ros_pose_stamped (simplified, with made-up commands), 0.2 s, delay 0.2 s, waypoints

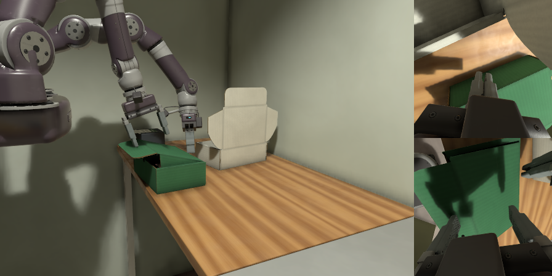R 374 2 143, 29 -8 -95, 96 1 29, 94. L 530 44 73, -7 -31 -95, -39 -87 31, 6. Base. Camera 124 -873 323, 45 87 -20, 89 -45 1
right_pose: {position: {x: 0.3740, y: 0.0017, z: 0.1426}, orientation: {x: 0.700, y: 0.698, z: 0.077, w: 0.131}}
right_gripper: {position: 0.0940}
left_pose: {position: {x: 0.5297, y: 0.0440, z: 0.0731}, orientation: {x: 0.966, y: -0.202, z: -0.002, w: 0.162}}
left_gripper: {position: 0.0061}
base: {forward: 0.0000, left: 0.0000, turn_left: 0.000}

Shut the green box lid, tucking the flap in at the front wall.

right_pose: {position: {x: 0.3405, y: -0.0012, z: 0.1178}, orientation: {x: 0.695, y: 0.695, z: 0.093, w: 0.157}}
left_pose: {position: {x: 0.5301, y: 0.0441, z: 0.0734}, orientation: {x: 0.966, y: -0.202, z: -0.001, w: 0.162}}
left_gripper: {position: 0.0080}
base: {forward: 0.0001, left: 0.0000, turn_left: 0.000}
